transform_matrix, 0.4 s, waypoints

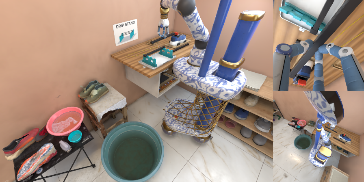R 397 44 1019, 3 -6 -100, 100 -3 3, 8, tips 0 -20 146, 4 7 142, -7 5 145. Base. Camera -352 1008 1409, 59 -49 -64, -67 -74 -5
matrix: 0.034 0.999 0.028 0.397 0.997 -0.032 -0.065 0.044 -0.064 0.030 -0.997 1.019; gripper: 0.008; thumb: 0.000 -0.020 0.146; index: 0.004 0.007 0.142; middle: -0.007 0.005 0.145
base: 0.000 0.000 0.000

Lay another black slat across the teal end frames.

matrix: 0.010 1.000 0.004 0.363 0.998 -0.009 -0.057 0.135 -0.057 0.005 -0.998 1.001; gripper: 0.004; thumb: 0.001 0.003 0.133; index: -0.009 -0.006 0.130; middle: 0.005 -0.015 0.133
